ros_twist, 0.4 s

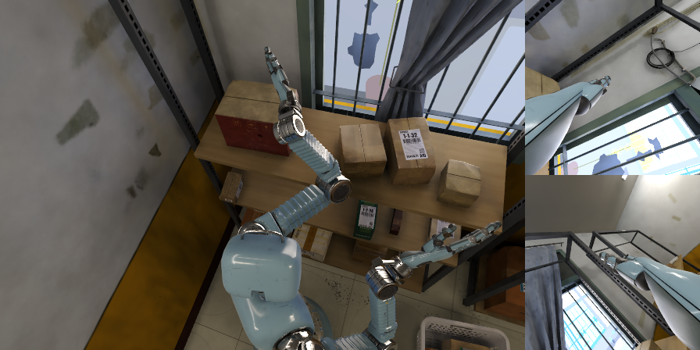R 522 -43 761, 54 82 17, 72 -56 40, 69, tips 81 120 76, 29 201 92, 5 211 102, -17 196 102, -38 167 91. L 402 522 917, 96 24 13, 23 -97 11, 54, tips 57 -140 60, 29 -204 87, 5 -218 91, -19 -206 88, -45 -175 76. Camera 54 -220 1683, 9 49 -87, 90 -42 -14

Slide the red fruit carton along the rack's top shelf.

right_twist: {linear: {x: 0.000, y: 0.000, z: 0.000}, angular: {x: 0.00, y: 0.00, z: 0.00}}
right_gripper: {position: 0.055}
right_thumb: {thumb_x: -0.013, thumb_y: 0.007, thumb_z: -0.006}
right_index: {index_x: 0.000, index_y: 0.000, index_z: 0.000}
right_middle: {middle_x: 0.001, middle_y: 0.002, middle_z: -0.003}
right_ring: {ring_x: 0.000, ring_y: 0.007, ring_z: -0.015}
right_little: {little_x: -0.002, little_y: 0.005, little_z: -0.008}
left_twist: {linear: {x: -0.003, y: 0.001, z: 0.001}, angular: {x: 0.00, y: 0.00, z: 0.00}}
left_gripper: {position: 0.055}
left_thumb: {thumb_x: 0.000, thumb_y: 0.000, thumb_z: 0.000}
left_index: {index_x: 0.000, index_y: 0.000, index_z: 0.000}
left_middle: {middle_x: 0.000, middle_y: 0.000, middle_z: 0.000}
left_ring: {ring_x: 0.000, ring_y: 0.000, ring_z: 0.000}
left_little: {little_x: 0.000, little_y: 0.000, little_z: 0.000}
